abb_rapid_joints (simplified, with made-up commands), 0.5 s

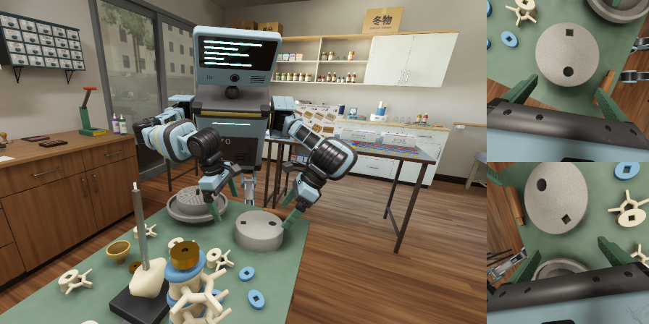R joints 118 10 -80 65 -84 85 -11, 593 14 101, -10 29 -95, 90 -37 -21, 110. L joints 101 33 -52 73 -91 96 -63, 612 194 92, -8 -45 -89, -99 15 1, 110. Torso joints 304. Base. Camera 1183 54 449, -94 1 -33, -1 100 4
T_ROB_R: MoveAbsJ [118.2,9.8,-80.0,65.3,-84.1,85.3,-11.3], v10, fine, tool0;
T_ROB_R: g_MoveTo 109.5;
T_ROB_L: MoveAbsJ [100.6,33.0,-52.1,73.5,-90.9,96.0,-63.2], v10, fine, tool0;
T_ROB_L: g_MoveTo 110.0;
Set_torso [304.5];
Set_base [0.0,0.0,0.0];

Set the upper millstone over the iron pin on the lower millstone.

T_ROB_R: MoveAbsJ [115.9,10.4,-80.4,70.3,-90.4,75.8,-22.8], v80, fine, tool0;
T_ROB_R: g_MoveTo 110.0;
T_ROB_L: MoveAbsJ [102.6,31.0,-54.5,72.3,-93.9,97.1,-62.5], v20, fine, tool0;
